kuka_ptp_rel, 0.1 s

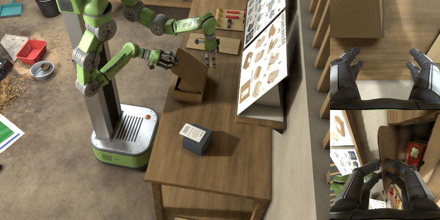R joints -56 -43 20 130 101 70 44, 407 -46 997, 96 10 -28, -28 4 -96, 0, tips 19 -7 146, 18 7 146, -18 7 146, -18 -6 146. L joints -13 11 49 56 126 136 50, 597 91 941, 17 0 -99, 1 100 1, 112, tips 18 65 147, 18 -64 147, -18 -64 147, -18 64 146. Torso joints 720. Base. Camera 728 -1455 2286, -18 63 -76, 97 23 -4

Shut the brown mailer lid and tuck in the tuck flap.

R: GRIP(0.1)
L: PTP_REL {A1 -1.93, A2 4.78, A3 -4.27, A4 -3.12, A5 1.58, A6 -1.78, A7 3.37}
L: GRIP(112.2)
